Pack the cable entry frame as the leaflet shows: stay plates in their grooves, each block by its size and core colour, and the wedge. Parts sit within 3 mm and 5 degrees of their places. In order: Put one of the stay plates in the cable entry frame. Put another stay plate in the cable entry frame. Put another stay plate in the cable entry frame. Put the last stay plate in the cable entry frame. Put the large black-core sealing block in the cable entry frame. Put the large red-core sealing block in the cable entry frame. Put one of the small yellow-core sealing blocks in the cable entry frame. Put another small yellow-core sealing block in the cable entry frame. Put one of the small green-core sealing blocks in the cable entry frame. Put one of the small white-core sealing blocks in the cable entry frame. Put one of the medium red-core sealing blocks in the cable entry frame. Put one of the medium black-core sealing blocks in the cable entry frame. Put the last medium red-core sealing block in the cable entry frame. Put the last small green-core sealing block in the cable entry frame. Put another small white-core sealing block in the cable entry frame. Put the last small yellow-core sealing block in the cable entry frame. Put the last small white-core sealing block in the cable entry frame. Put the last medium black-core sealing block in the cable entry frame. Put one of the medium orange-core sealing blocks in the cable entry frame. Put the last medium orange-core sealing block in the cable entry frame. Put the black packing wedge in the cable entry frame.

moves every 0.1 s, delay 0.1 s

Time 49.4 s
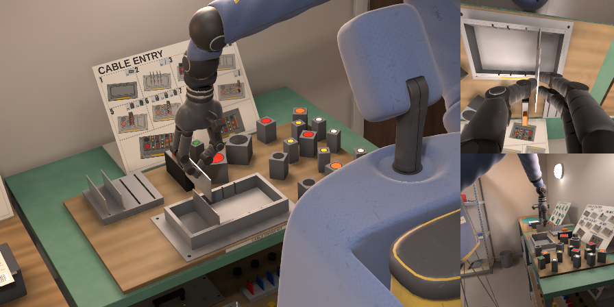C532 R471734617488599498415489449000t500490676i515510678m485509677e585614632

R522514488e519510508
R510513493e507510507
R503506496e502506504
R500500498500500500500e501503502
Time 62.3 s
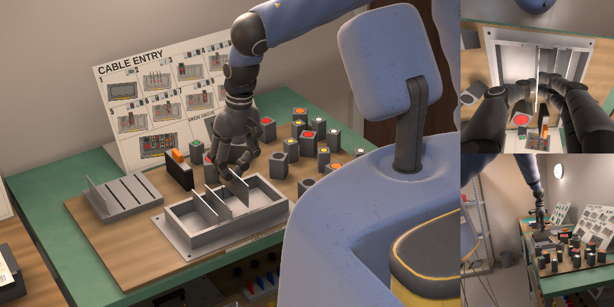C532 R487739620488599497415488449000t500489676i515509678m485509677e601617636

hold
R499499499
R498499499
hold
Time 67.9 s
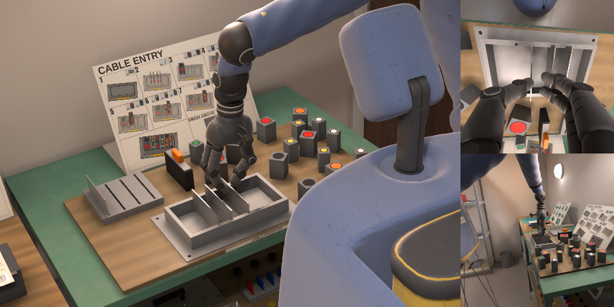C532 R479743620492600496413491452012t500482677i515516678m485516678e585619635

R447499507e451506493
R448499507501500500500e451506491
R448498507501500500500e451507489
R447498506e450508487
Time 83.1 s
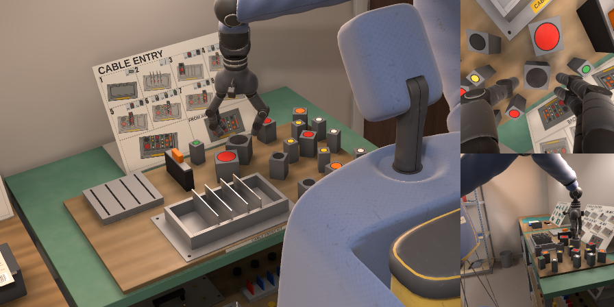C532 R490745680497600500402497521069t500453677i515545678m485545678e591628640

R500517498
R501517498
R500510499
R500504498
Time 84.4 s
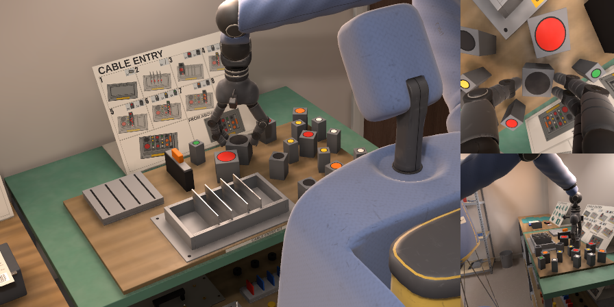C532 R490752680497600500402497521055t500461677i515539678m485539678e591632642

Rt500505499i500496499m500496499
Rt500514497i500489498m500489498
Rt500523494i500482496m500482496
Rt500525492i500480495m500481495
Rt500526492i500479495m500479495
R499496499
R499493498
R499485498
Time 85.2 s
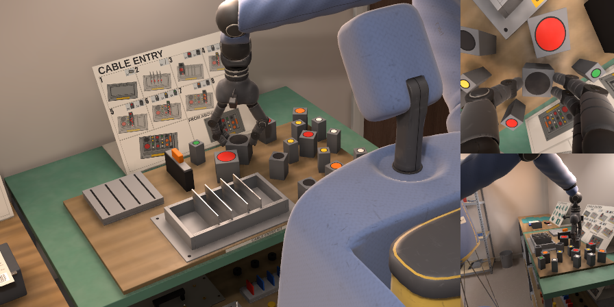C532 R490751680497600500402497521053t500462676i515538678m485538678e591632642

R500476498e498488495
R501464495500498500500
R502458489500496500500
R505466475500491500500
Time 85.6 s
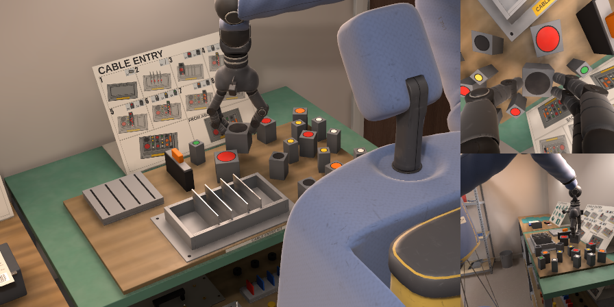C532 R491738678497600500402497518053t500462676i515538678m485538678e594624639

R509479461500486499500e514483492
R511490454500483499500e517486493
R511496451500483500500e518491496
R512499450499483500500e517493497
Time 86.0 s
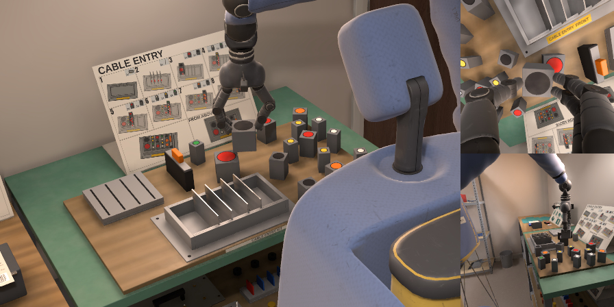C532 R495733660497600501400497495053t500462676i515538678m485538678e602617636

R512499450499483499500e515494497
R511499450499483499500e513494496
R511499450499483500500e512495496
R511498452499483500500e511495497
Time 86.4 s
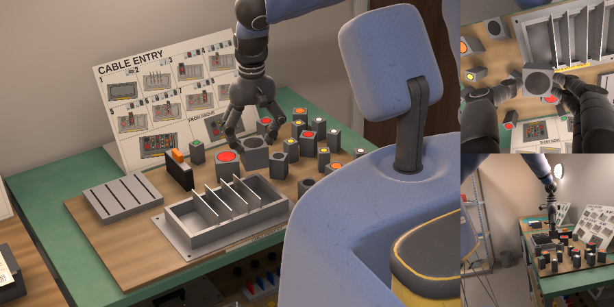C532 R501733639497600500405498470053t500462676i515538678m485538678e608613634

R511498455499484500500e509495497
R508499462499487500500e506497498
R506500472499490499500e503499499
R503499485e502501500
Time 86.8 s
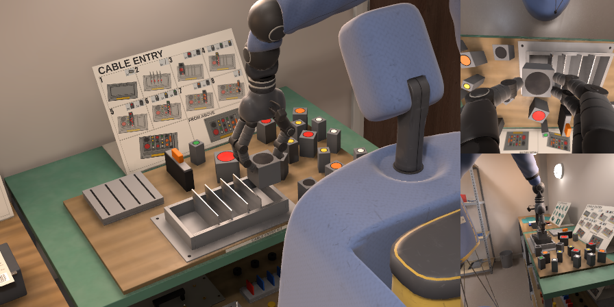C532 R506733623498600499413498451053t500462676i515538678m485538678e611611632

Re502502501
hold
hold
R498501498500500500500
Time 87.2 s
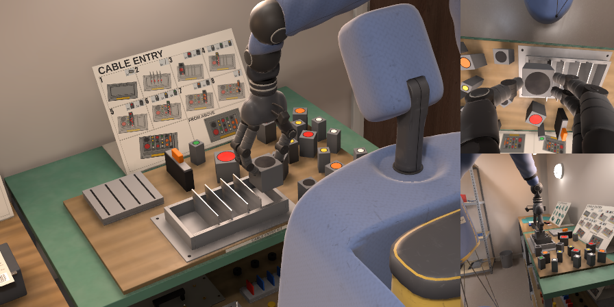C532 R506733622498600498413498450053t500462676i515538678m485538678e611611632

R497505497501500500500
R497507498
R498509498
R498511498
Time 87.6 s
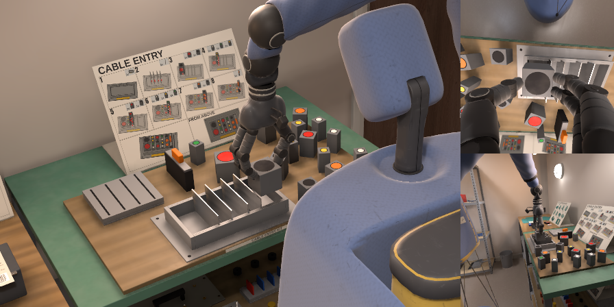C532 R505737622498600499413498450053t500462676i515538678m485538678e609613633

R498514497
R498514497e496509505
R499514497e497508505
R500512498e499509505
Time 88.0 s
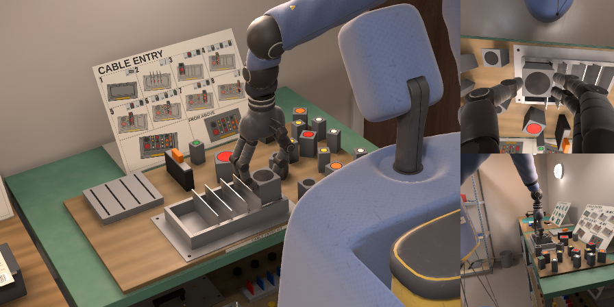C532 R504743621498600499413498450053t500462676i515538678m485538678e607616635

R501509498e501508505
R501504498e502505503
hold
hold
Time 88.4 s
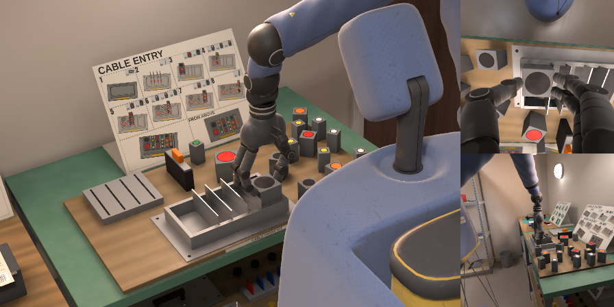C532 R505747621498600499413498450053t500462676i515538678m485538678e606618636

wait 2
R499499499t500519495i500484497m500484497
Rt500507499i500495499m500495499
Rt500499500i500501500m500501500
Rt500498500i500502500m500502500
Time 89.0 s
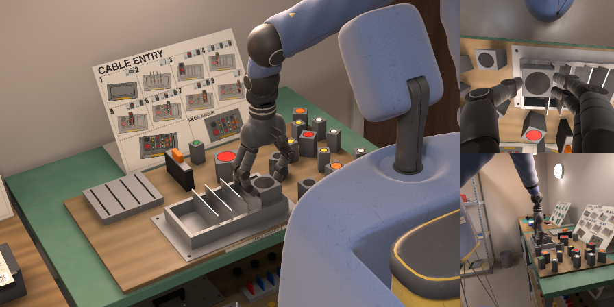C532 R505747621498600499413498450056t500461677i515539678m485539678e606618636

Rt500497500i500503500m500503500
Rt500494500i500505500m500505500
Ri500504500m500504500
hold
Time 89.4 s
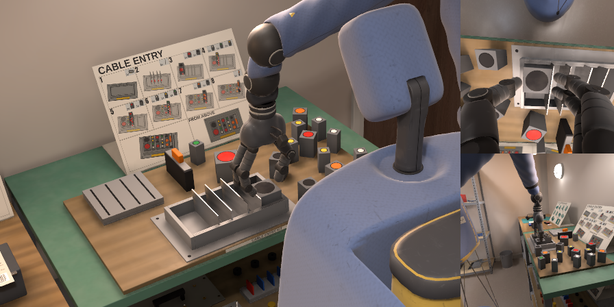C532 R505746621498600499413498450065t500456677i515543678m485543678e606618636

hold
hold
R495496508500502500500t500498500i500502500m500502500
R488494519500505500500
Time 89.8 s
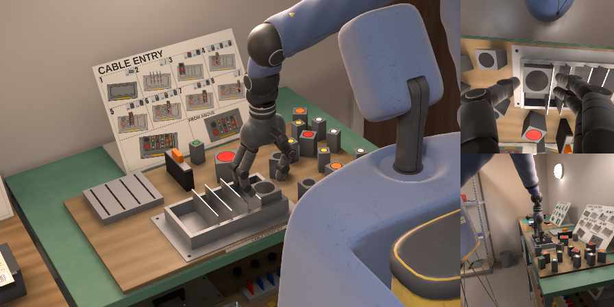C532 R504746622498600499413498451067t500454677i515544678m485544678e606618636

R481494531500508500500e489504502
R476496539500512500500e483505503
R473497543500514500500e480508504
R473498544501514500500e478510504
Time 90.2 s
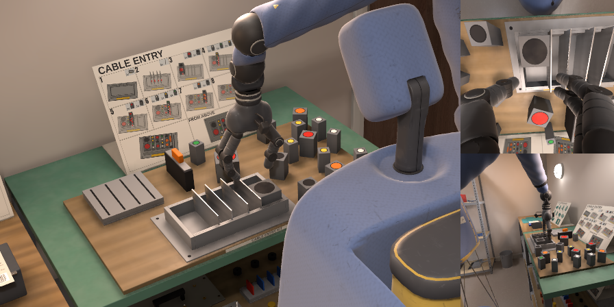C532 R493745641498600498405498469070t500453677i515545678m485545678e599620637

R474498544501514500500e476511504
R475498542501513501500e476511504
R479499534501511501500e479509503
R485499524501508500500
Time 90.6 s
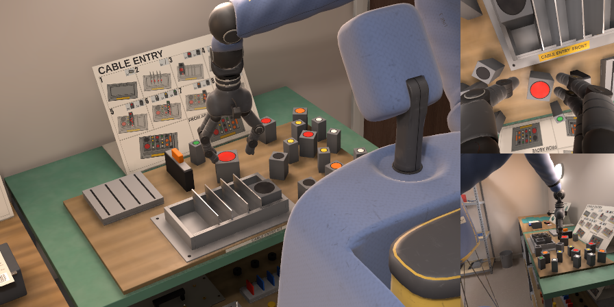C532 R484745657498600498401497485070t500453677i515545678m485545678e589623638

R492498512
hold
hold
hold
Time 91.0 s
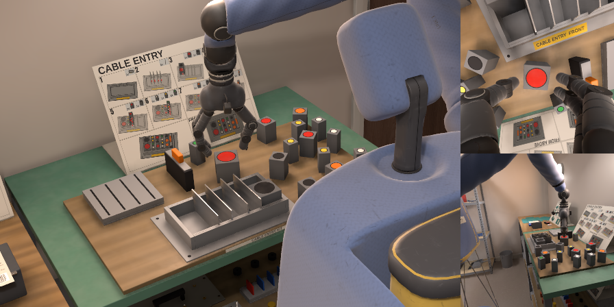C532 R482744660498600499401498488070t500453677i515545678m485545678e586624638

R500508498501501500500
R500517499
R501517499
R500511499
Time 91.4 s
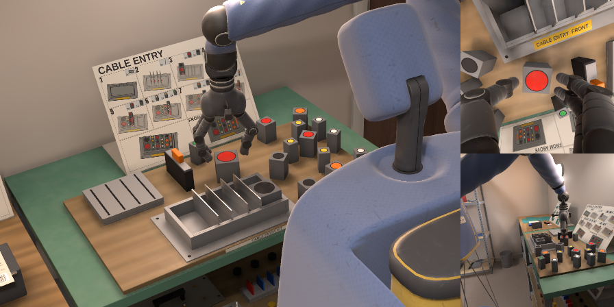C532 R482751660498600500401498489070t500453677i515545678m485545678e586627639

R500505498
hold
hold
hold
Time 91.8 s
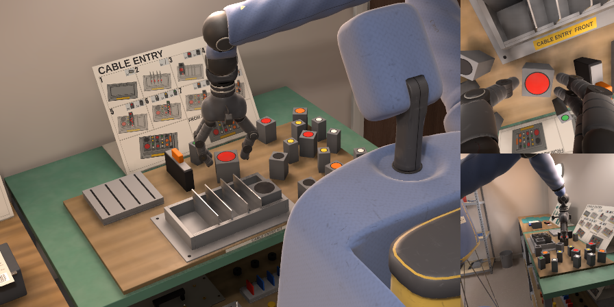C532 R482752660498600500401498489070t500453677i515545678m485545678e586628640

Rt500504500i500496500m500496500
Rt500505500i500495500m500495500
Rt500505500i500495500m500495500
Rt500505500i500495500m500495500
Rt500505500i500495500m500495500
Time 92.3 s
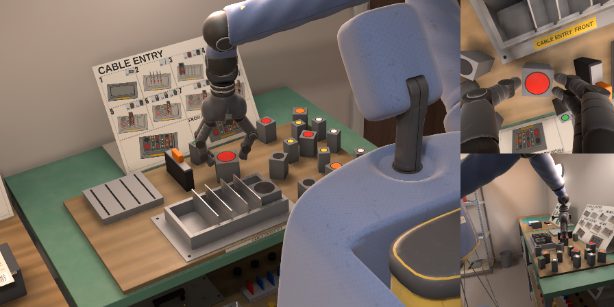C532 R482752660498600500401498489059t500459677i515540678m485540678e586628640

Rt500505500i500495500m500495500
Rt500504499i500497499m500497499
Rt500514497i500490498m500490498
Rt500523494i500483496m500483496
Rt500525492i500481495m500481495
Rt500525492i500479495m500479495
R500496498
R500493498
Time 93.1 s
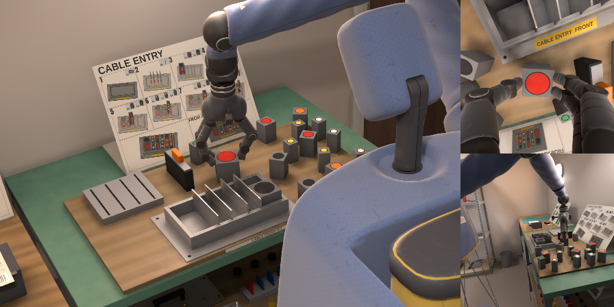C532 R482751660498600500401498489053t500462676i515538678m485538678e586628640

R500485498
R501476496500499500500e503489495
R504466490500495500500e508481491
R508461483500491500500e512476489
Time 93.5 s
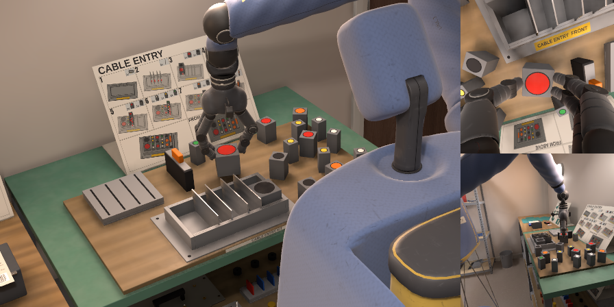C532 R483743658498600500401498486053t500462676i515538678m485538678e589623637

R514467474500486500500e518478491
R519478466500483500500e521483493
R523489462500483499500e522488494
R522496462500484499500e520492496
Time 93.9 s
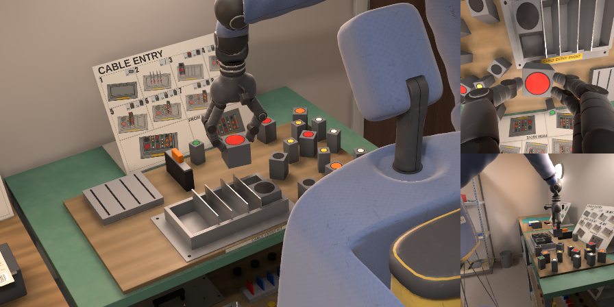C532 R493733643498600500408498461053t500462676i515538678m485538678e598614634

R518499468500486499500e516495498
R513499476499490499500e512497499
R506499486499495500500e506500500
hold
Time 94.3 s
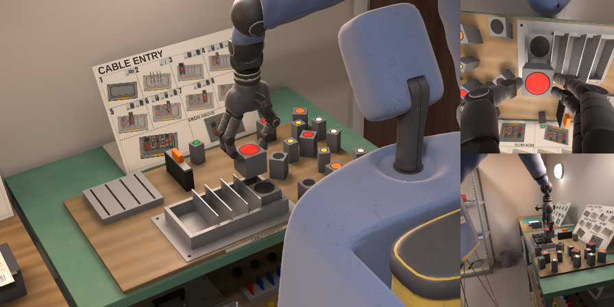C532 R498733635497600500414498450053t500462676i515538678m485538678e604611633

R500498498
hold
hold
R499502499
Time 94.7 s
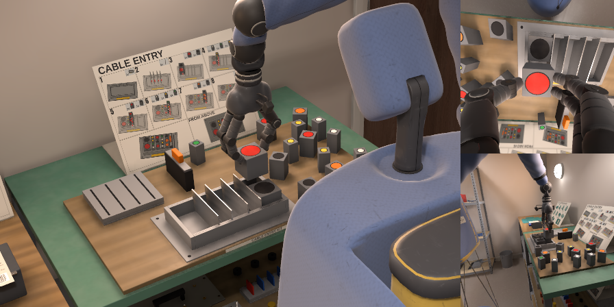C532 R498733635498600499414498450053t500462676i515538678m485538678e604611633

R498505499
R498508499
R499508498
R500507495
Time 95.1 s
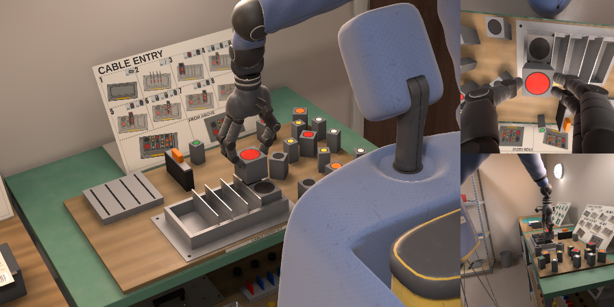C532 R497737635498600499414498450053t500462676i515538678m485538678e603614634

R500506493
R499507494
R499509496
R500509498
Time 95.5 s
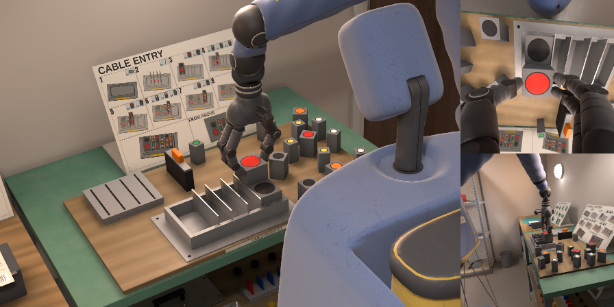C532 R497742634498600499414498450053t500462676i515538678m485538678e602616635

R500509499
R499510500e497506503
R499510500
R500505499
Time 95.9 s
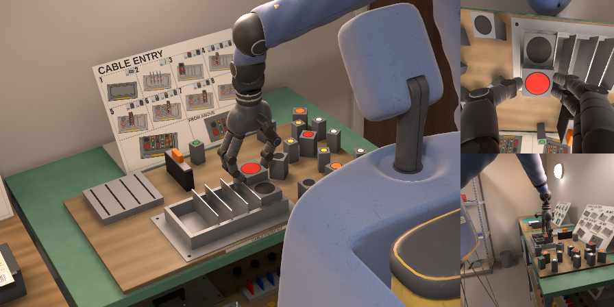C532 R497746634498600499414498450053t500462676i515538678m485538678e601618636

R500501499
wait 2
Rt500519495i500484497m500484497
Rt500506499i500495499m500495499
Rt500499500i500501500m500501500
Rt500498500i500502500m500502500
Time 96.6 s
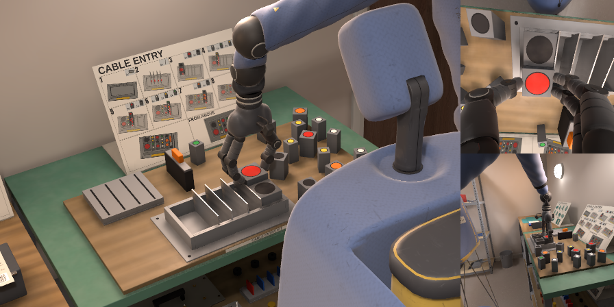C532 R497747634498600499414498450055t500461676i515539678m485538678e601619637

Rt500497500i500503500m500503500
Rt500495500i500505500m500505500
Ri500504500
Rt500497500
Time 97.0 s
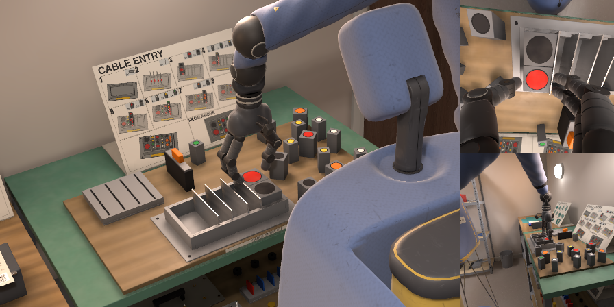C532 R497746634498600499414498450064t500456676i515543678m485543678e601619637

hold
Rt500499500
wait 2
R504494505501494500500t500508500i500492500m500492500
R508490511501489500500t500512500i500488500m500488500
